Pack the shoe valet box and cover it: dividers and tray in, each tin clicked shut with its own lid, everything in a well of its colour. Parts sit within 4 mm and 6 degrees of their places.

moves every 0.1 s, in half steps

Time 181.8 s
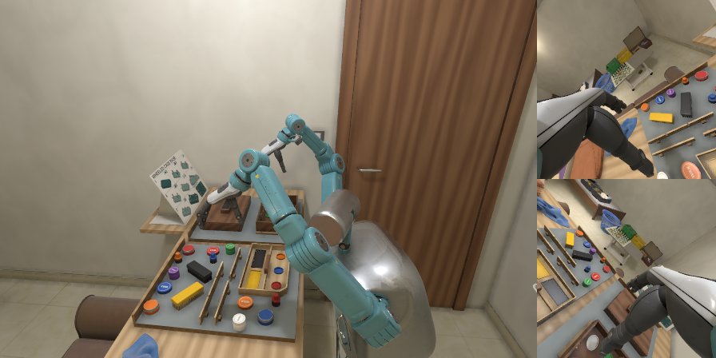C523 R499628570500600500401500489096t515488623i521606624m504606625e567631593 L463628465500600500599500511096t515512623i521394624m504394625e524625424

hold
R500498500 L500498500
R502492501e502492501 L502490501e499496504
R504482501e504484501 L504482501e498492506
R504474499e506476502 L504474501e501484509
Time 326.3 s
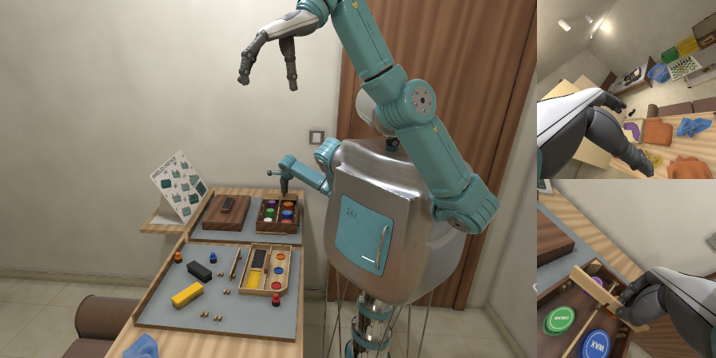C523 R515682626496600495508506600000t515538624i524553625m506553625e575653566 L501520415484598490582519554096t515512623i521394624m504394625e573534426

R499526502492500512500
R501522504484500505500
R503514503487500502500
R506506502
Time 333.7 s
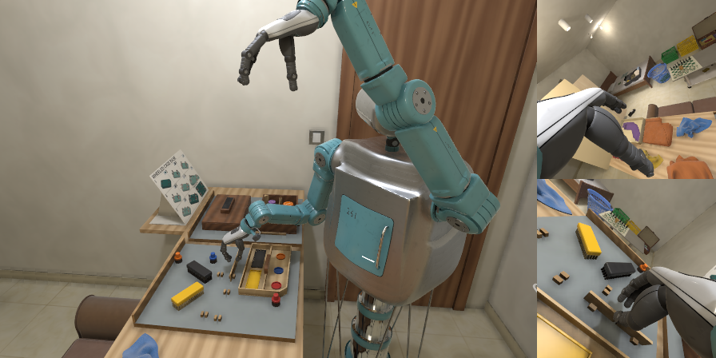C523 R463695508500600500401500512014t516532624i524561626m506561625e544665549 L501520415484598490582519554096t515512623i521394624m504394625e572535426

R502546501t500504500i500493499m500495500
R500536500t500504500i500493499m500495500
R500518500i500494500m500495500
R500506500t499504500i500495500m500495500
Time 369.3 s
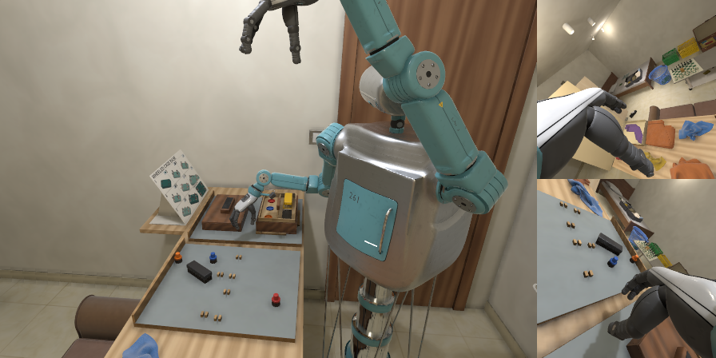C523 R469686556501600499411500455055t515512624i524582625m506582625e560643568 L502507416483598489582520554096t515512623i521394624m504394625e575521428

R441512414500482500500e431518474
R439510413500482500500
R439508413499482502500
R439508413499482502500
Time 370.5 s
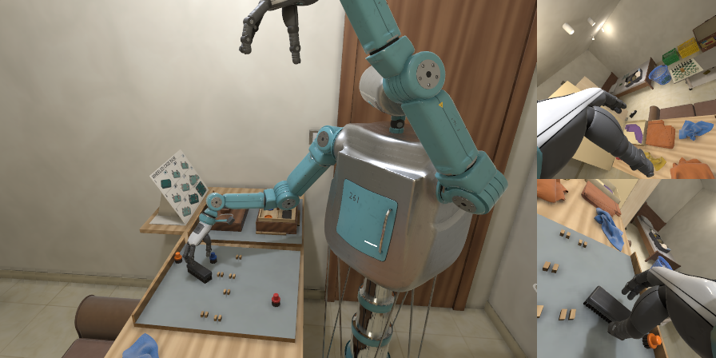C523 R432691503500600500434500424055t515512624i524582625m506582625e514643542 L502507416483598489582520554096t515512623i521394624m504394625e575521428

R493500489
hold
hold
R501524503t500504500i500497500m500497500
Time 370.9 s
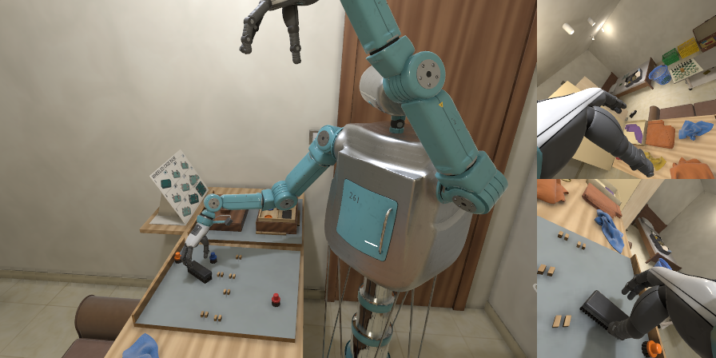C523 R431691502500600499435500424055t515512624i524582625m506582625e513643541 L502507416483598489582520553096t515512623i521394624m504394625e575521428

R501548503502500501500t500506500i500495500m500495500
R501550503i500495500m500495500
R502536501t500505500i500495500m500495500
R500518500t500504500i500495500m500495500
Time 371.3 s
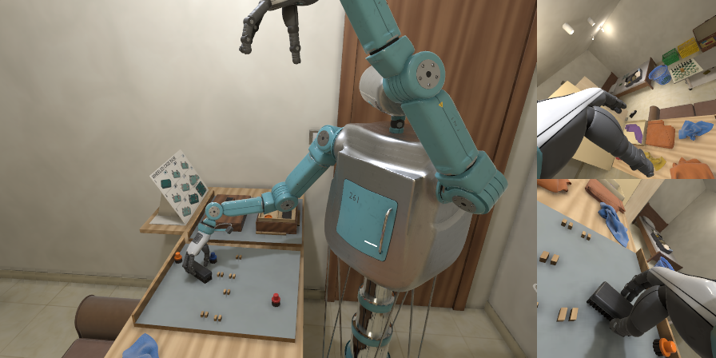C523 R431701502500600500435500424043t515518624i524576625m506576625e513643539 L502507416483598489582520554096t515512623i521394624m504394625e575521428

R500506500i500495500m500495500
Rt500503500i500495500m500495500
Rt500504500i500495500m500495500
Rt499500500i499500500m500499500
Rt500507499i499498500m500497499
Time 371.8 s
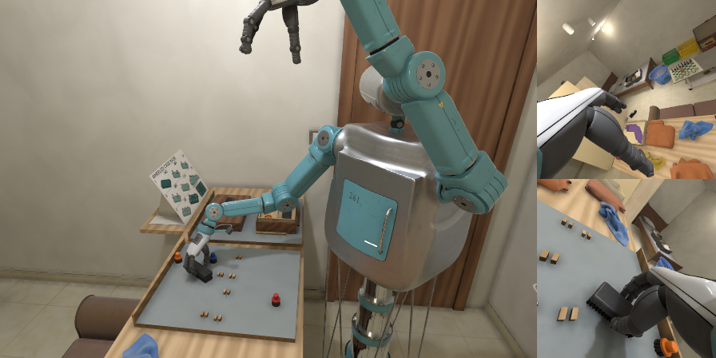C523 R431701502500600500435500424037t515519625i524571625m506572626e513643539 L502507416483598489582520554096t515512623i521394624m504394625e575521428

Rt501514497i499495499m500494498
Rt502519496i499492498m500492497
hold
Rt501518496i499490498m500490497
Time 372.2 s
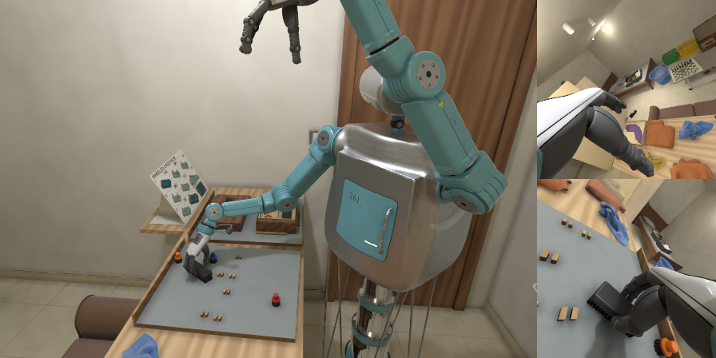C523 R431701502500600500435500424035t515521624i523571625m506571625e513644539 L502507416483598489582520554096t515512623i521394624m504394625e575521428

R500498500
R500494500
R500488500t501519496
R500480500
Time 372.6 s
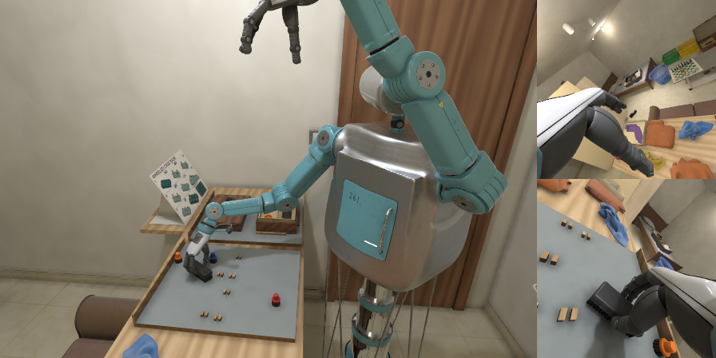C523 R431700502500600500435500424035t515521624i523571625m507571625e513643539 L502507416483598489582520554096t515512623i521394624m504394625e575521428

R501472503500502500500
R513462513500504500500
R526454528500508500500
R544452549500514500500
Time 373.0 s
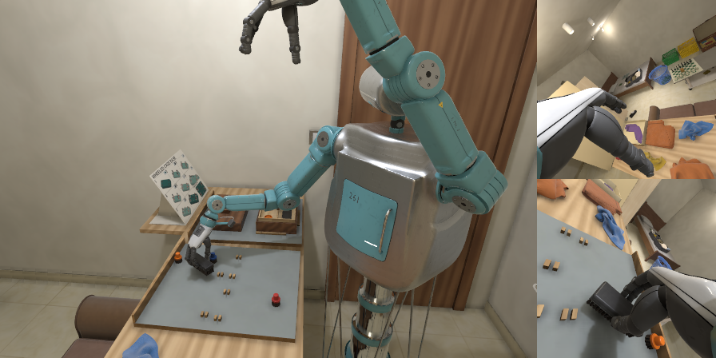C523 R434692505500600500433500426035t515521624i523571625m507571625e517644544 L502507416483598490582520554096t515512623i521394624m504394625e575521428

R559458567498520499500e568516555
R571472575498522499500e581516553
R574486579501522498500e587512547
R574492580501522498500
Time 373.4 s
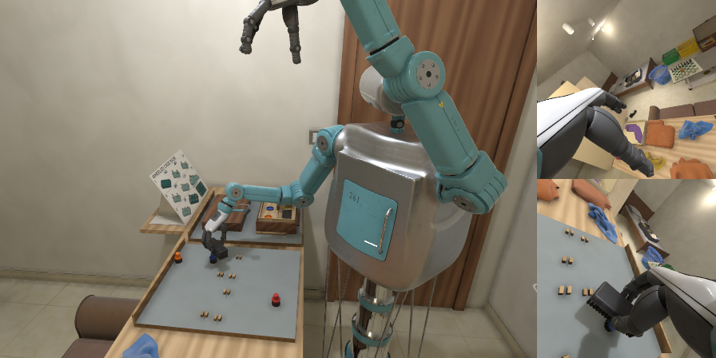C523 R448685520500600500422500437035t515521624i523571625m507571625e533647555 L502507416483598490582520553096t515512623i521394624m504394625e575521428

R574494580501524498500
R576492581501524498500
R576490581500524500500
R574488580500522500500
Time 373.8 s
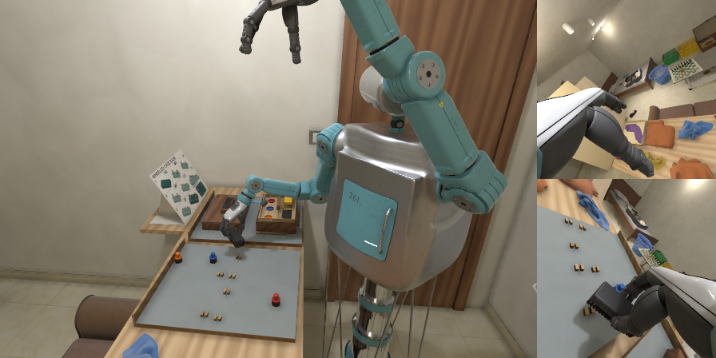C523 R464683538500600500412500452035t515521624i523571625m507571625e553647563 L502507416483598490582520554096t515512623i521394624m504394625e575521428

R574486579499522497500e587488511
R573484578501522498500
R573482578501524498500
R574482580500524500500e583464516
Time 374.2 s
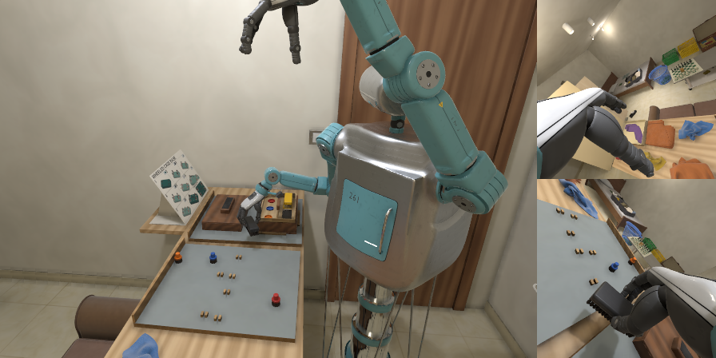C523 R479680555500600499405500468035t515521624i523571625m507571625e572643565 L502507416483598490582520554096t515512623i521394624m504394625e575521428

R574482579500522500500e583452522
R573480578500522500500e578454512
R572480580500524500500
R574482580501524498500e564470486
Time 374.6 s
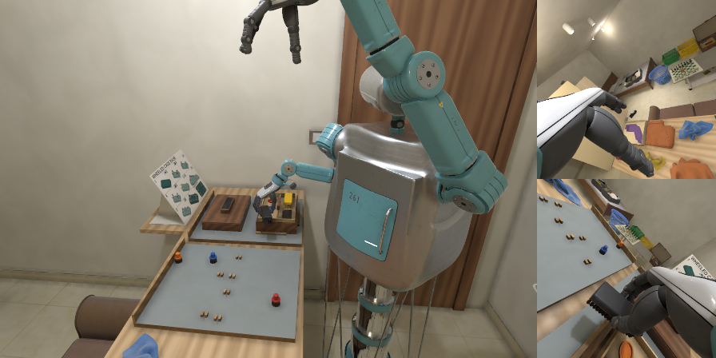C523 R495676572500600499401499484035t515521624i523571625m507571625e589634567 L502507416483598490582520554096t515512623i521394624m504394625e575521428

R574484579501522498500e555478477
R574490579500522500500e549480475
R573496578500522500500
R563500568500520500500e537470492
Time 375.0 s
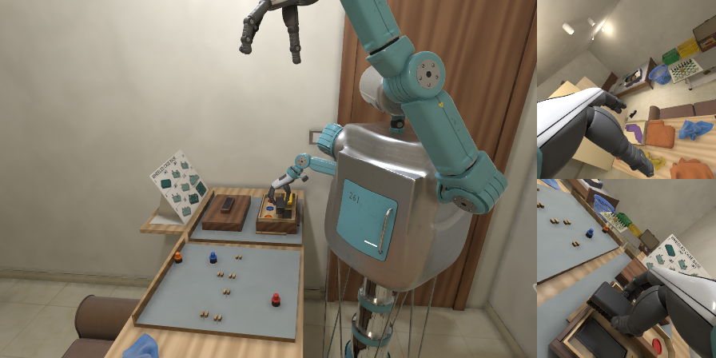C523 R511673588500600499400500501035t515521624i523571625m507571625e600629562 L502507416483598490582520554096t515512623i521394624m504394625e575521428

R549500553500516500500e532462505
R527500531e520470509
R509500510501504498500
hold
